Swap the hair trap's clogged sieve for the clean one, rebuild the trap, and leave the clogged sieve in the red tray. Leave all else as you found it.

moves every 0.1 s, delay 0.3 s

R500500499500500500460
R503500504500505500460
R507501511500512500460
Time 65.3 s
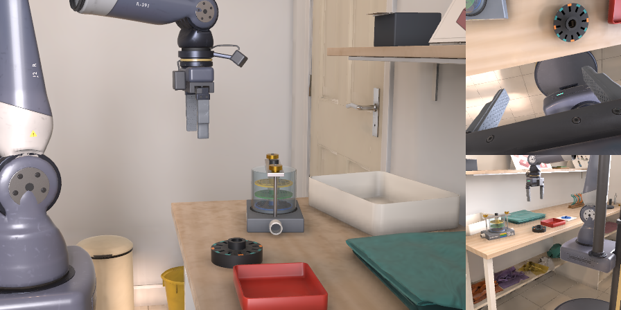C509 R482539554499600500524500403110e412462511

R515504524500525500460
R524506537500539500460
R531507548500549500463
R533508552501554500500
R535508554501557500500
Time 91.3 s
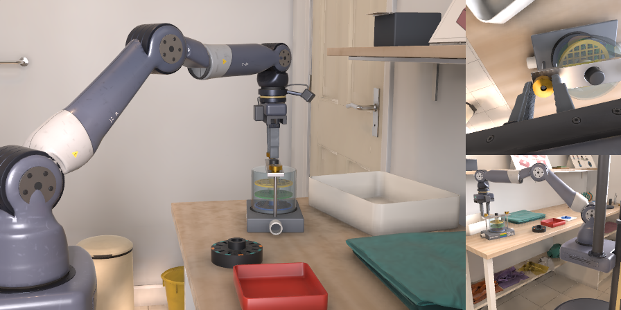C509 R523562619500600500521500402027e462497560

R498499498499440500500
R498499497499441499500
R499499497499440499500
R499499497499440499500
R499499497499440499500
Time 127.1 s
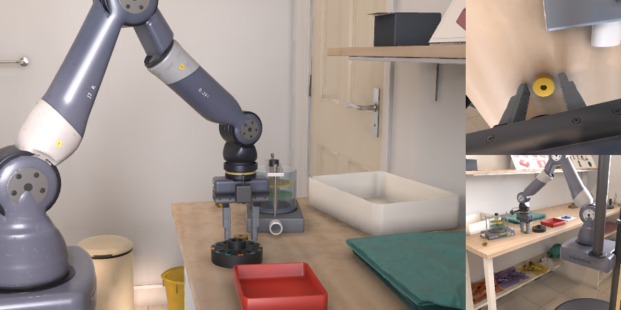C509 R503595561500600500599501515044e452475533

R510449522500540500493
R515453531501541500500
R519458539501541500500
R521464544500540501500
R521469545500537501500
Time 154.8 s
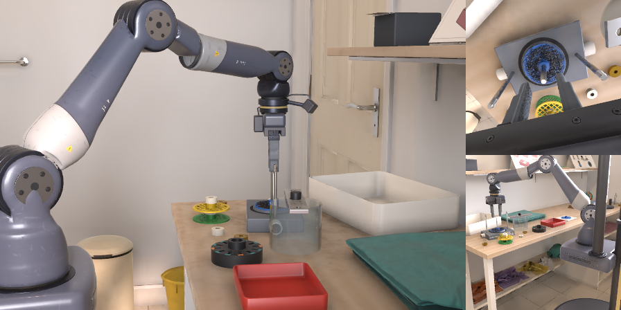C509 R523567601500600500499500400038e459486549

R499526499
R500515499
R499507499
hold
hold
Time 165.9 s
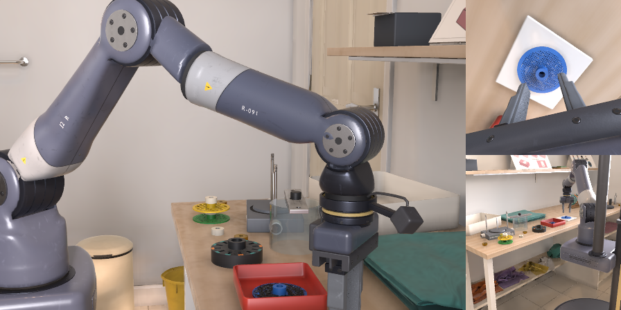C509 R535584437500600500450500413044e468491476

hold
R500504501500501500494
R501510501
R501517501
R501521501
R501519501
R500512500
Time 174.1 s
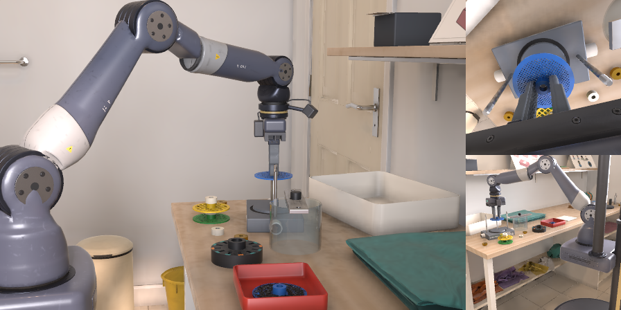C509 R523569601500600500499500400020e459487549

R499527499499500500500
R500529499
R500526499
R500519498
R499511499
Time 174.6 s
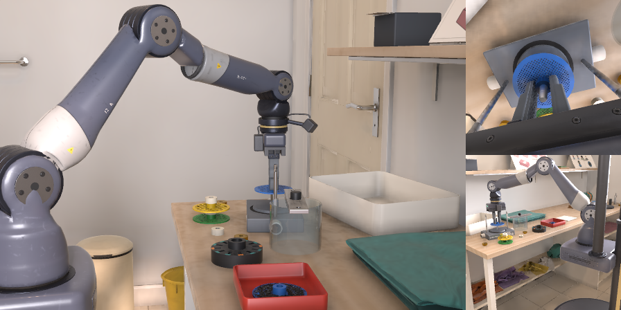C509 R523579601500600499499499400020e461489551

R499505499
hold
hold
R499499499500500499518
hold
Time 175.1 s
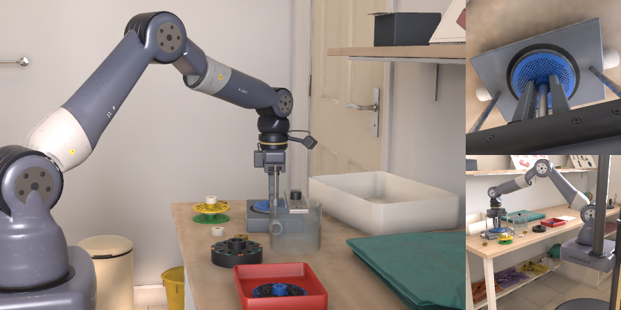C509 R523586600500600499499499400020e463492553

R499500499501500500500
hold
hold
R500499499
hold
hold
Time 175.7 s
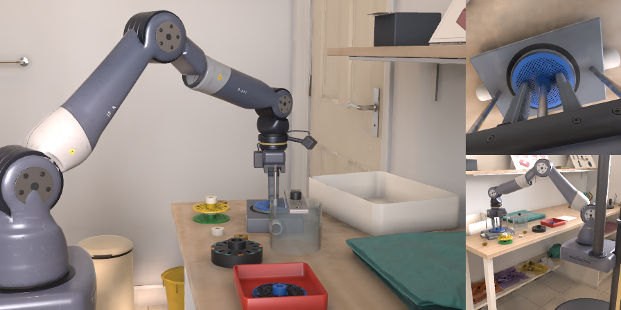C509 R523587600500600500499500400038e463492552

hold
R499490499
R499479499
R499463499
R499451498500501500500
R498445498500503500500
R497444497500505500500
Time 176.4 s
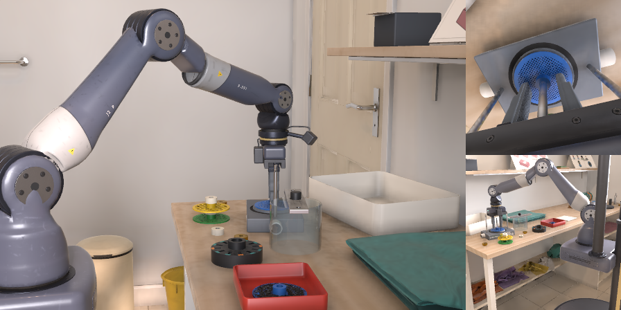C509 R523583601500600500499500400038e462490552

R491452492500507500500
R483466487500510500510
R475494481500510500500
R470519476500509500500
R470535475500508501500
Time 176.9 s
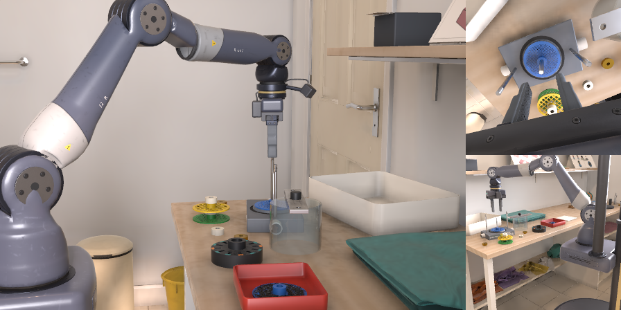C509 R521556599501600500492500400038e455483547

R470541476500507501500
R471543478500506500500
R471543478500506500500
R472542478500506500500
R474539479500506500500
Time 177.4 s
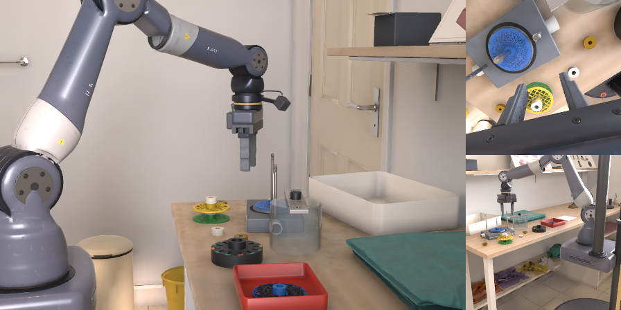C509 R506566588500600500476500403048e445474539

R480530484500504500500
R487520489500503500500
R494509495
R498502498
hold
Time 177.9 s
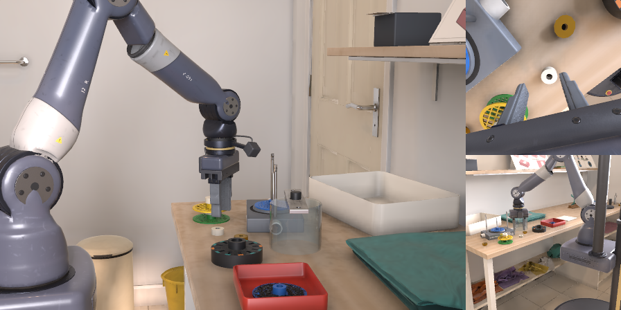C509 R492587577500600500466500406048e443472537

hold
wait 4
R500507500500500500494
R500514500
R500516500
R500513499
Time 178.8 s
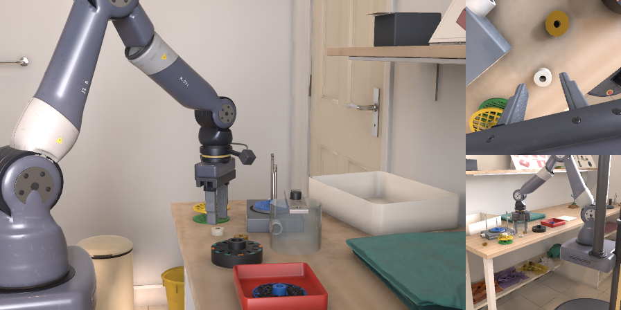C509 R491589576500600500464500407048e443472537

R500508499
hold
hold
hold
R499499499500500500479
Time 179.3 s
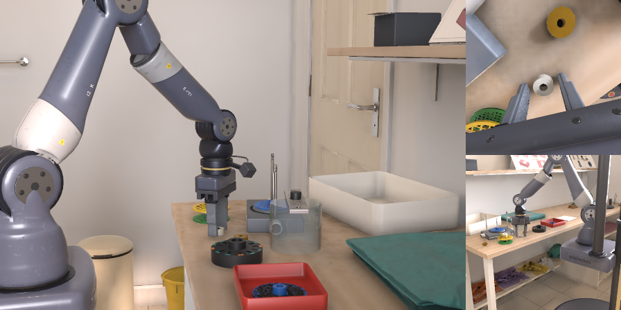C509 R491596576500600500464500407042e447475540

hold
hold
hold
hold
hold
R500499499501500500494
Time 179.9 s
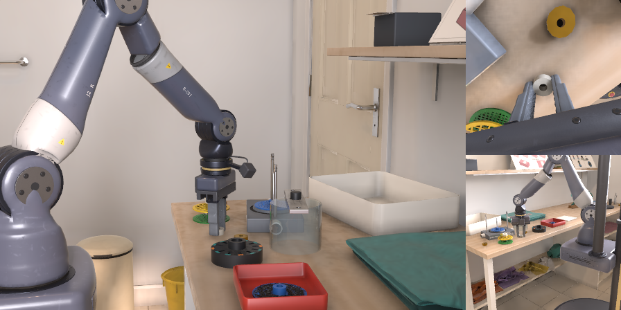C509 R491596576500600500464500407025e446475540

hold
hold
hold
R500491500
R502481501
R510471507
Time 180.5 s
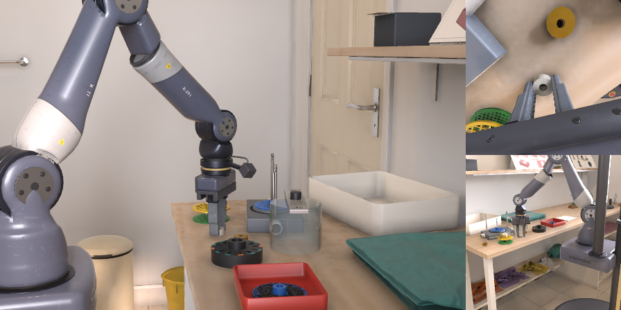C509 R491596576500600500464500407025e446475540

R520465515
R528463521
R532464524
R534465526
R535466526
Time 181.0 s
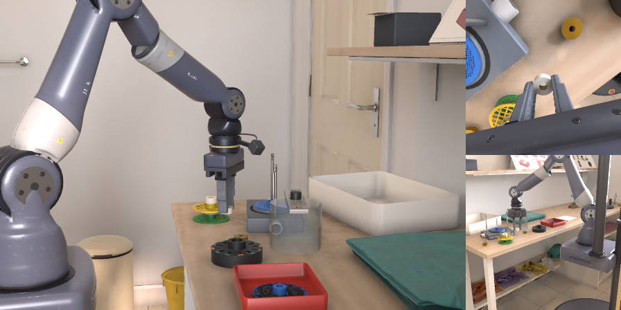C509 R497583581500600500464500407025e444473538

R534467525
R532469524
R525480519
R518493514
R510506507
